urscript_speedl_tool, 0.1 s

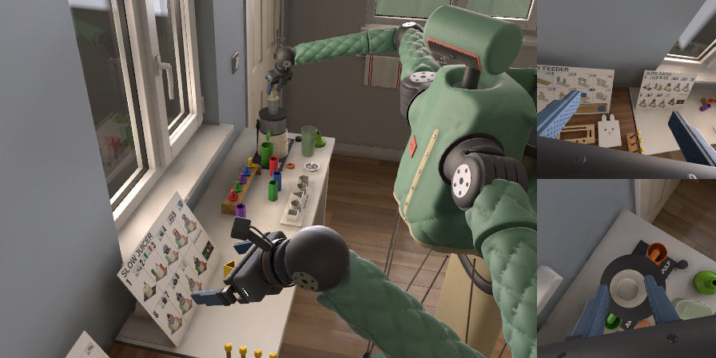R 29 898 2103, -25 89 39, 84 0 54, 44. L -73 573 596, -68 57 46, 51 -10 86, 110. Base. Camera 1230, 0 55 84, 100 -1 0

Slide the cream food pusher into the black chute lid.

speedl(in_tool([0.005, 0.000, -0.160, 0.00, 0.00, 0.00]), a=5) # right
rq_move(154) # right
speedl(in_tool([0.000, 0.000, 0.000, 0.00, 0.00, 0.00]), a=5) # left
rq_move(0) # left
set_base([0.000, 0.000, 0.00])
